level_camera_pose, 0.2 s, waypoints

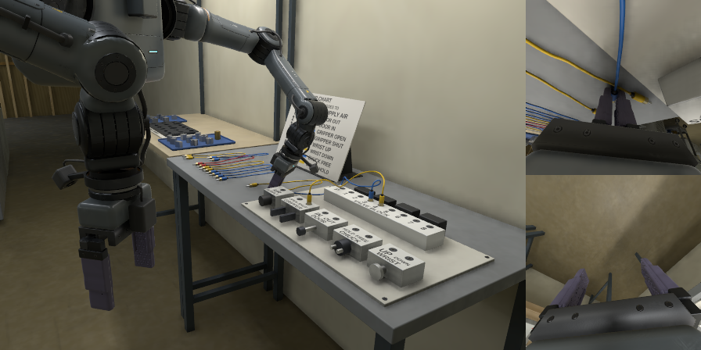R -184 299 477, 0 100 0, 23 0 97, 94. L 39 439 1248, -38 90 19, -45 0 -89, 11. Base. Camera 456, 0 30 95, 100 -1 0
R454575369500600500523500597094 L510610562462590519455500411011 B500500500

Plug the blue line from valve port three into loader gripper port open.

L510610562463591518456500410000
